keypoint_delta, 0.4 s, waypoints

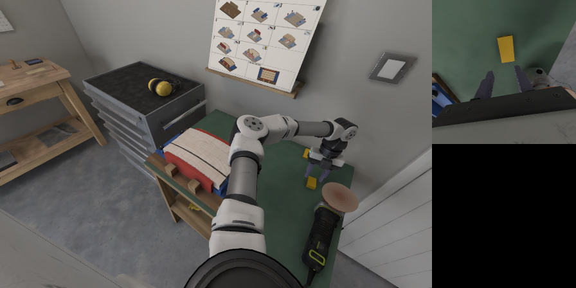R 407 589 401, -10 98 -18, 90 1 -43, 45. Base. Head 22 45. Camera 663, 0 71 71, 100 0 0

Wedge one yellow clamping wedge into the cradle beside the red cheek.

R516533502500499503496498495 B500500500 E500500
